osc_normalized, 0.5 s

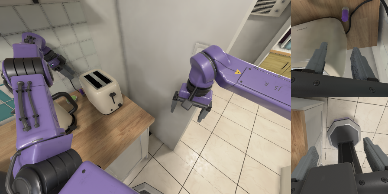R 424 3 1134, 0 0 -100, 0 -100 0, 94. L 436 701 1102, 25 -27 -93, 71 70 -1, 48. Base. Camera 124 37 1482, 63 31 -71, 44 -90 0

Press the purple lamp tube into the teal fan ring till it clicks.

[0.000, 0.000, 0.000, 0.000, 0.000, 0.000, -1.00, 0.012, 0.010, -0.214, 0.000, 0.000, 0.000, -0.03, 0.000, 0.000, 0.000]
